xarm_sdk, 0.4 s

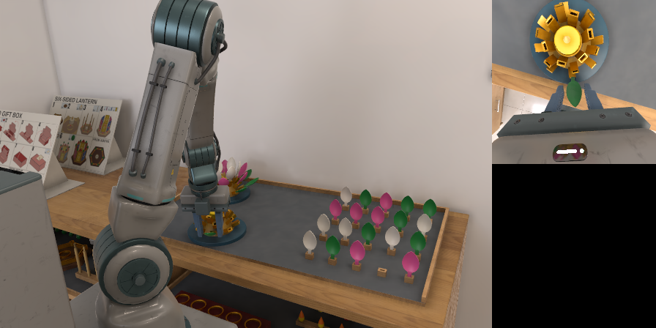R 400 97 56, 13 5 -99, 39 -92 1, 39. Base. Camera -364 -496 568, 80 50 -33, 51 -86 -5
arm.set_servo_cartesian([400.4, 97.0, 55.8, 179.6, -7.8, 23.3])
arm.set_gripper_position(305)
base.move(0.0, 0.0, 0.0)

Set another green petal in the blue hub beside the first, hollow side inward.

arm.set_servo_cartesian([397.9, 96.2, 69.7, 179.6, -7.9, 23.3])
base.move(0.1, 0.0, 0.0)
